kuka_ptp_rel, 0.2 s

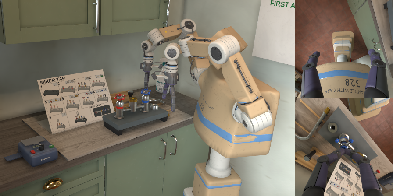R joints -3 136 7 115 -68 41 58, 285 -463 236, 0 0 -100, 34 94 0, 0, tips 0 -5 146, 0 7 146. L joints 156 -15 -114 83 -46 67 -67, 283 -33 307, 0 0 -100, 0 -100 0, 126, tips 0 75 146, 0 -74 147. Torso joints 549. Base. Camera 726 1333 864, -23 -91 -35, -97 22 6

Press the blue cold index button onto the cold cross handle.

R: PTP_REL {A1 -0.68, A2 -0.65, A3 -0.22, A4 0.18, A5 0.49, A6 -1.04, A7 0.24}
R: SET_thumb({thumb_x 0.0, thumb_y 20.4, thumb_z -20.6})
R: SET_index({index_x 0.0, index_y -24.7, index_z -33.6})
L: PTP_REL {A1 -0.02, A2 -0.18, A3 -0.11, A4 -0.25, A5 0.03, A6 0.13, A7 -0.06}
